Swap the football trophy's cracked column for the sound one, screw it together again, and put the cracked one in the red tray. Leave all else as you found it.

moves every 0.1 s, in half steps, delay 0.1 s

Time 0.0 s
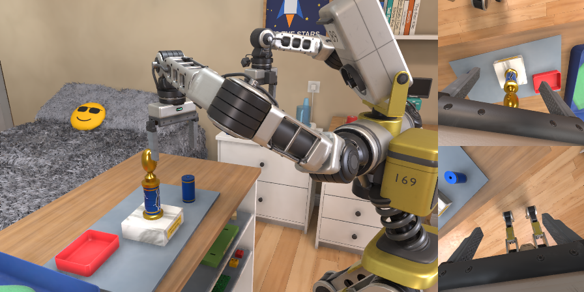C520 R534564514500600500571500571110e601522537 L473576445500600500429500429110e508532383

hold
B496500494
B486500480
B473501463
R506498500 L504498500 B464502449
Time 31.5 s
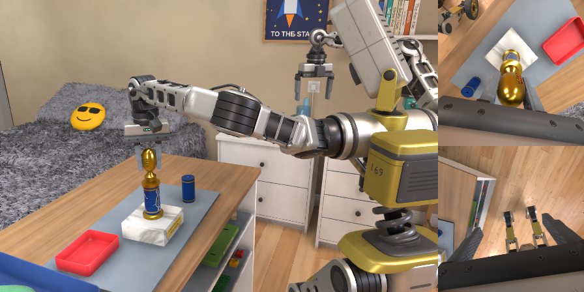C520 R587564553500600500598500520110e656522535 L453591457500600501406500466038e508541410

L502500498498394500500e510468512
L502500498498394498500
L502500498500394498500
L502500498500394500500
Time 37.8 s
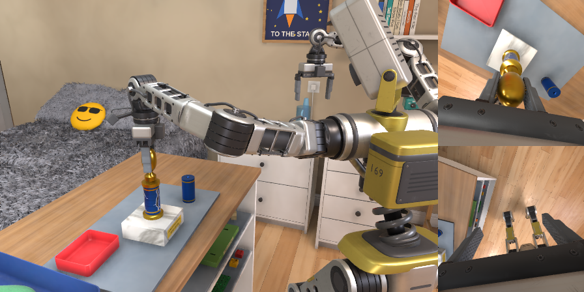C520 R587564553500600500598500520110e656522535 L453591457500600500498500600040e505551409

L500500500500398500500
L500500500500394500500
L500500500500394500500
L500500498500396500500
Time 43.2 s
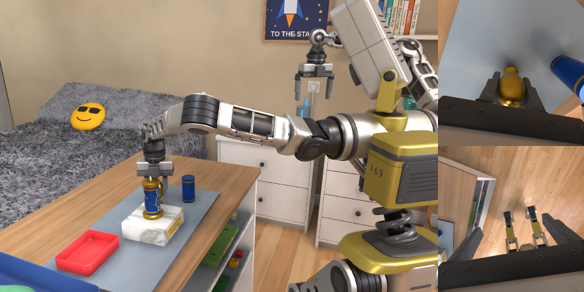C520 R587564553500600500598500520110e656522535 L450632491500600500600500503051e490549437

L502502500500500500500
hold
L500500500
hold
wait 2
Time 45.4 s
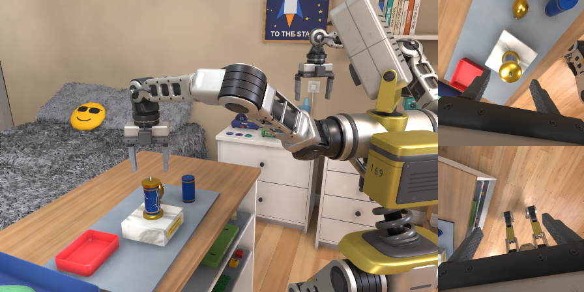C520 R587564553500600500598500520110e656522535 L453592457500600500600500503073e512530415

L500500500
hold
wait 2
L500508500
L500518500
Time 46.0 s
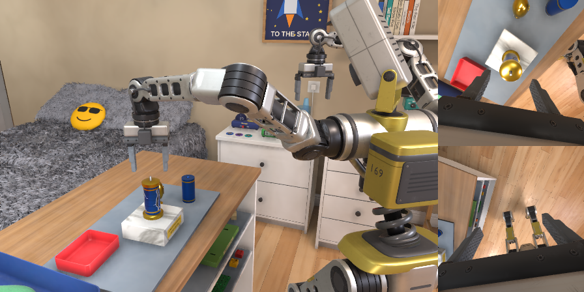C520 R587564553500600500598500520110e656522535 L453592457500600500600500503073e512530415

L500532500
L500542500
L500536502
L500524500
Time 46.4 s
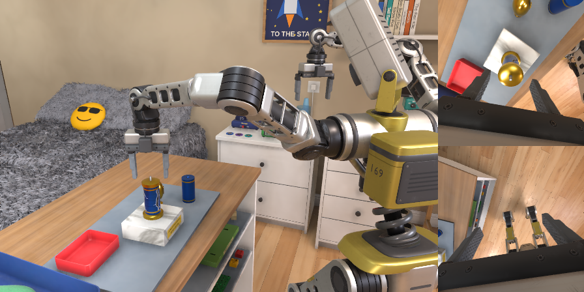C520 R587564553500600500598500520110e656522535 L453599457500600500600500503073e511531415

L500512500
hold
hold
L500500500500500500460
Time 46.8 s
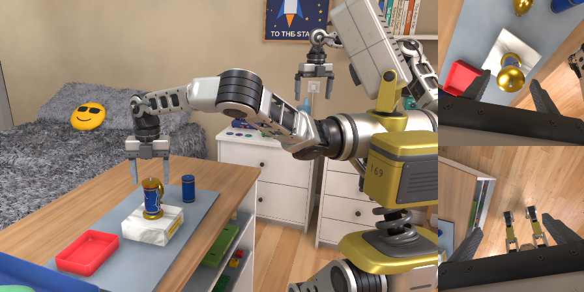C520 R587564553500600500598500520110e656522535 L453602457500600500600500503073e510532415

L500500500500500498460
L500500500500500498460
L500500500500500500490
L500500500500500500490
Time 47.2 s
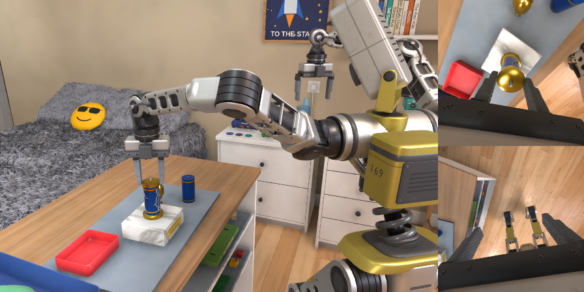C520 R587564553500600500598500520110e656522535 L453602457500600500600500503048e510532415

L500500500500500500490
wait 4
L500492500
L500484500
L500470498
L500460500
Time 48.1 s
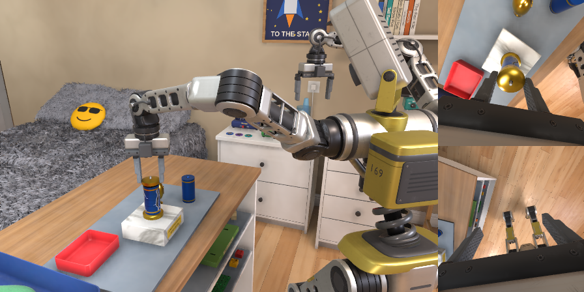C520 R587564553500600500598500520110e656522535 L453600457500600500600500503048e510532415

L506456506
L514458512
L527472525e508494496
L537492537e504502494
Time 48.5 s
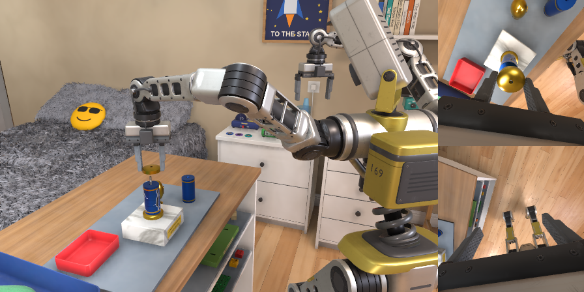C520 R587564553500600500598500520110e656522535 L455591458500600500600500503048e512529415

L541526541e500506496
L539554539e494508498
L537574535
L537584533
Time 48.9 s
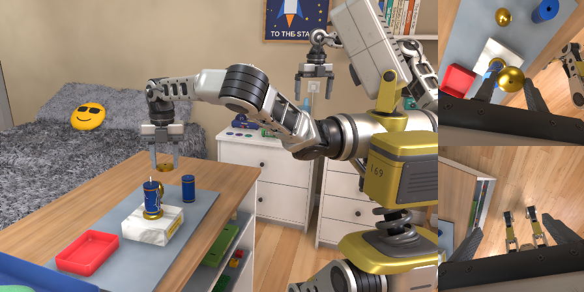C520 R587564553500600500598500520110e656522535 L464598468500600500600500503048e511531415

L537586533
L535586535e477504525
L535586535e471504533
L535584533
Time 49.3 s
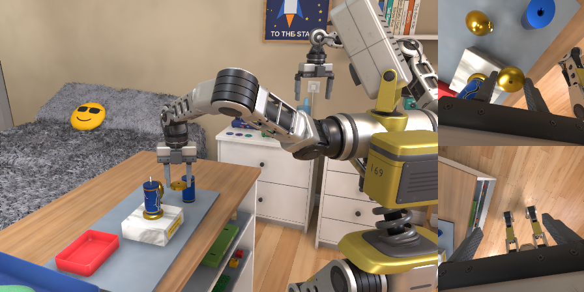C520 R587564553500600500598500520110e656522535 L471615474500600500600500503048e507532418

L531578529
L527570525
L519552515
L510530508
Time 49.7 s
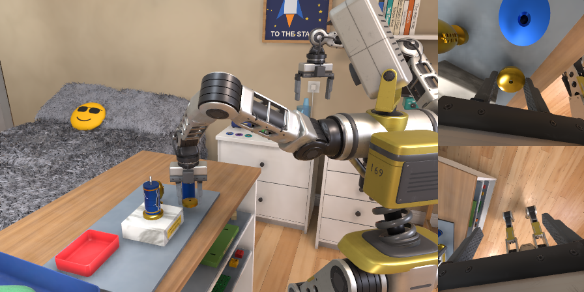C520 R587564553500600500598500520110e656522535 L478632480500600500600500503048e500536425

L504512504
hold
hold
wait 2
L500504500
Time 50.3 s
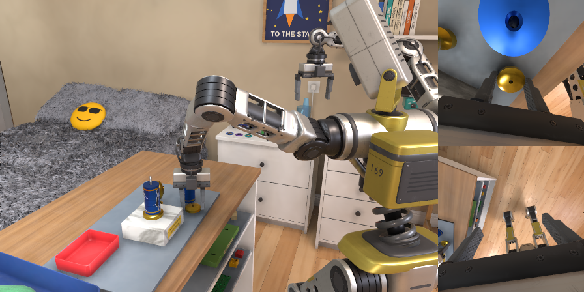C520 R587564553500600500598500520110e656522535 L480636482500600500600500503048e498538427

L500510500
L500514500500498502500
L500512500500498502523
L500506500500500500500
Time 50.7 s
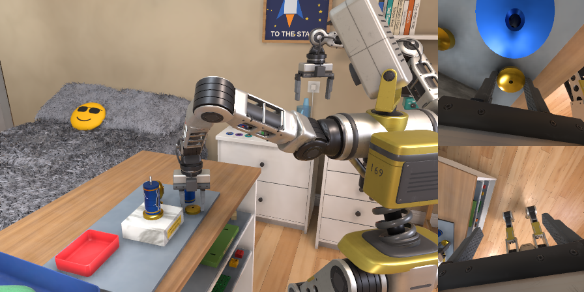C520 R587564553500600500598500520110e656522535 L480638482500600500600500504048e497538428

hold
hold
hold
hold
L498488498
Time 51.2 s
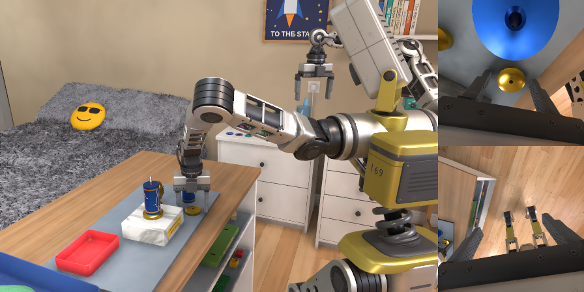C520 R587564553500600500598500520110e656522535 L480639482500600500600500504071e497538428

L496472496
L490450490
L483430483
L477418479
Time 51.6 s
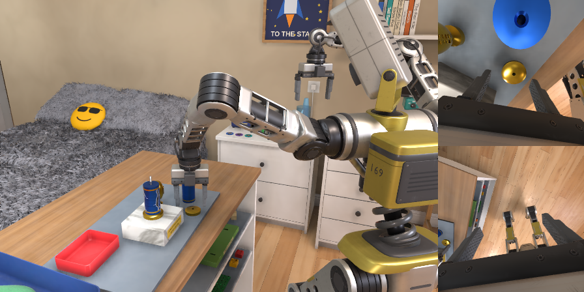C520 R587564553500600500598500520110e656522535 L477628479500600500600500504071e502534424

L473414475500500500497
L473412475
L473412475
L471414473
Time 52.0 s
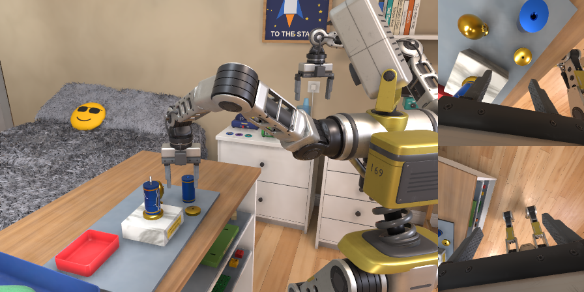C520 R587564553500600500598500520110e656522535 L472611475500600500600500504068e508530419

L469420471
L463436465
L452454456
L444476450
